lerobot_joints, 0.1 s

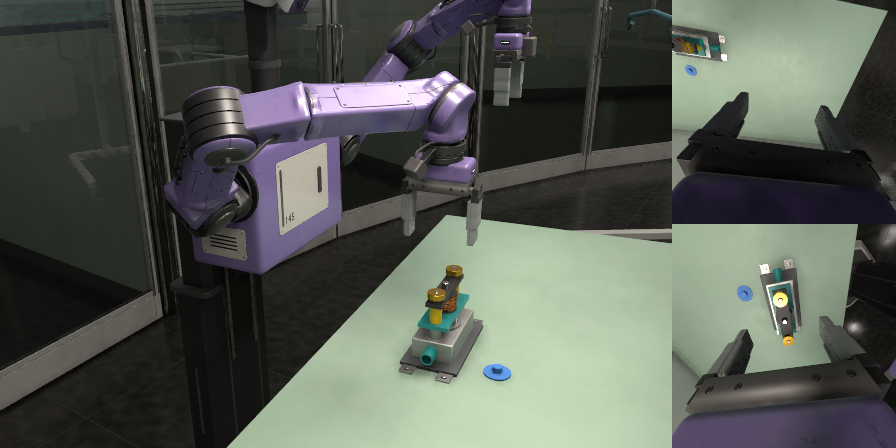R joints 139 36 60 98 -17 -105 -9, 473 -144 233, -2 5 -100, -100 -5 2, 94. L joints 153 34 54 76 9 -139 86, 475 242 393, 0 0 -100, 0 100 0, 94. Torso joints 684. Base. Camera 793 -1079 609, -45 82 -35, 88 47 -3
{"right_j1.pos": 138.5, "right_j2.pos": 36.4, "right_j3.pos": 59.7, "right_j4.pos": 98.1, "right_j5.pos": -17.2, "right_j6.pos": -104.5, "right_j7.pos": -9.5, "right_grip.pos": 100, "left_j1.pos": 152.6, "left_j2.pos": 34.5, "left_j3.pos": 54.4, "left_j4.pos": 75.6, "left_j5.pos": 8.7, "left_j6.pos": -139.2, "left_j7.pos": 85.8, "left_grip.pos": 100, "t1.pos": 683.6, "forward.pos": 0.0, "left.pos": 0.0, "turn_left.pos": 0.0}

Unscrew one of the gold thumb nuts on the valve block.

{"right_j1.pos": 138.5, "right_j2.pos": 36.0, "right_j3.pos": 59.7, "right_j4.pos": 98.0, "right_j5.pos": -18.9, "right_j6.pos": -106.4, "right_j7.pos": -7.5, "right_grip.pos": 100, "left_j1.pos": 152.6, "left_j2.pos": 34.6, "left_j3.pos": 54.4, "left_j4.pos": 75.7, "left_j5.pos": 8.6, "left_j6.pos": -139.2, "left_j7.pos": 85.8, "left_grip.pos": 100, "t1.pos": 684.0, "forward.pos": 0.0, "left.pos": 0.0, "turn_left.pos": 0.0}
